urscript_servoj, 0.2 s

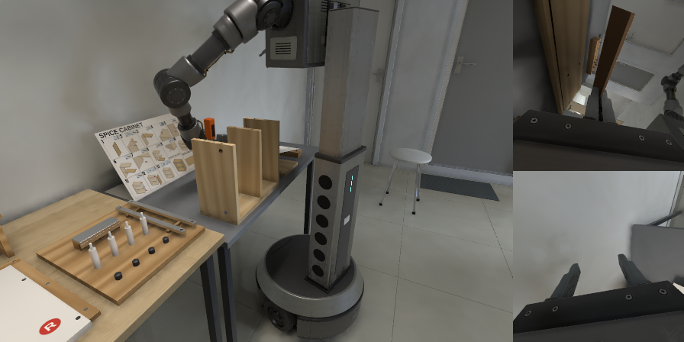R joints 97 68 -103 113 -29 -16 11, 625 -349 1222, 74 34 -57, -52 -24 -82, 70. L joints 38 46 -109 81 6 47 -56, 313 165 866, -7 -97 -22, 6 -22 97, 3. Torso joints 918. Base. Camera -612 975 1279, 65 -64 -40, -71 -70 -3
servoj([1.6931, 1.1935, -1.8007, 1.9644, -0.5120, -0.2735, 0.1953]) # right
rq_move(93) # right
servoj([0.6674, 0.7972, -1.9038, 1.4107, 0.0991, 0.8130, -0.9775]) # left
rq_move(249) # left
set_torso([0.918])
set_base([0.000, 0.000, 0.0000])

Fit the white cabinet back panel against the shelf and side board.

servoj([1.6942, 1.1962, -1.8005, 1.9698, -0.5128, -0.2761, 0.1962]) # right
servoj([0.6928, 0.8893, -1.8839, 1.5877, 0.0906, 0.6833, -0.9477]) # left
rq_move(255) # left
set_base([0.000, 0.000, 0.0002])
